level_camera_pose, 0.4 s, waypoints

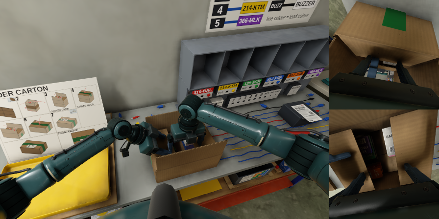R 81 545 360, 1 100 0, 96 -1 27, 110. L 2 542 363, 69 70 18, -26 0 97, 70. Base. Head 0 44. Camera 658, 0 70 72, 100 0 0
R520636340501600500596499527110 L500636341569570518474500597070 B500500500 E500500

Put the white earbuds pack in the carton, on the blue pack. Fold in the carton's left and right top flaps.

R520637340500600500596500527110 L496631340578559521474500597044
